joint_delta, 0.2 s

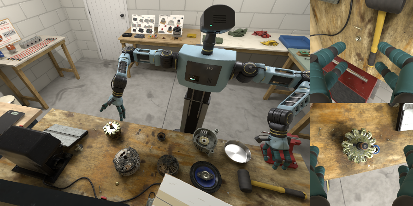R joints 82 92 -85 117 68 -73 115, 459 -455 196, 37 -21 -90, 1 -97 23, 112, tips 19 -71 129, 19 71 128, -19 71 128, -19 -71 128. L joints 58 95 -64 128 -121 69 -123, 451 419 202, 48 23 -85, -83 -21 -52, 47, tips 19 32 131, 19 -31 131, -19 -31 131, -19 31 131. Torso joints 825. Base. Camera 932 42 885, -66 -29 -69, -38 93 -3

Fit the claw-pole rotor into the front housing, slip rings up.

R478428488367580489445500t500500500i500500500m500500500r500501500 L500499500499500500500500i500500500m500500500r500500500 B500500500
